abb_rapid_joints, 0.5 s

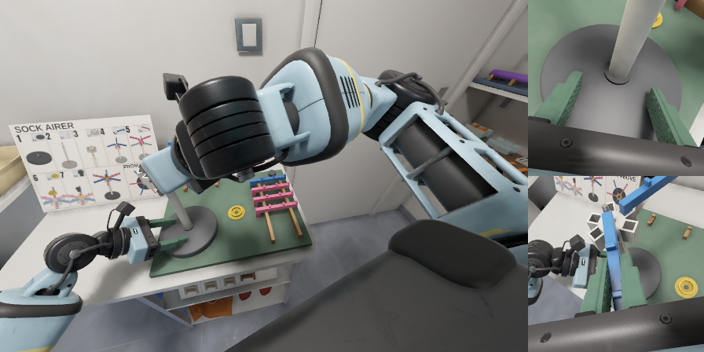R joints 124 26 -79 128 -123 82 78, 464 7 316, 69 37 -62, 45 -89 -4, 11. L joints 55 30 -34 101 -105 64 -38, 529 77 60, 24 -78 -58, -96 -29 0, 70. Torso joints 430. Base. Head -26 43. Camera 176 -36 526, 66 -32 -68, -43 -90 0
T_ROB_R: MoveAbsJ [123.6,26.4,-78.9,127.8,-123.2,82.4,77.8], vmax, fine, tool0;
T_ROB_R: g_MoveTo 11.2;
T_ROB_L: MoveAbsJ [54.7,29.8,-33.8,101.0,-105.0,64.1,-38.5], vmax, fine, tool0;
T_ROB_L: g_MoveTo 70.0;
Set_torso [430.2];
Set_base [0.0,0.0,0.0];
Set_head [-25.6,42.7];

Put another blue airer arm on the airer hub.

T_ROB_R: MoveAbsJ [122.2,26.5,-80.0,128.9,-125.5,82.2,78.7], vmax, fine, tool0;
T_ROB_R: g_MoveTo 0.0;
Set_base [-0.1,-0.1,0.0];
